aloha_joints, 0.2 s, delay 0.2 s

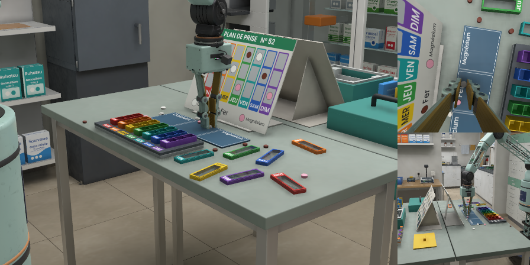R joints -18 58 88 0 34 108, 860 269 30, 0 0 -100, -100 0 0, 17. Torso joints 262. Base. Camera -242 -1112 546, 58 76 -30, 79 -61 -1
[-0.312, 1.013, 1.542, 0.005, 0.588, 1.880, 0.10, 0.262, 0.000, 0.000, 0.000]

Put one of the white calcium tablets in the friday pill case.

[-0.321, 0.934, 1.631, 0.006, 0.575, 1.889, 0.04, 0.262, 0.000, 0.000, 0.000]
